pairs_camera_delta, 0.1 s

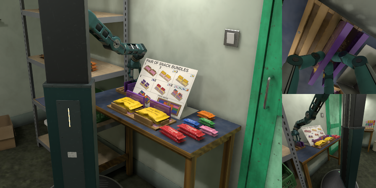R -49 -96 2132, -1 94 34, 66 26 -70, 14, tips 0 -18 152, 12 7 151, -12 7 151. Base. Camera 730, 1 -94 -34

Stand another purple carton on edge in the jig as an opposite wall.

position x=+0 y=-24 z=-8 rotation rx=+0.0 ry=+0.0 rz=-0.1 grip=-14 thumb thumb_x=+0 thumb_y=+7 thumb_z=-3 index index_x=-4 index_y=-3 index_z=-2 middle middle_x=+3 middle_y=-3 middle_z=-2 | base forward=+0 left=+0 turn_left=+0.0
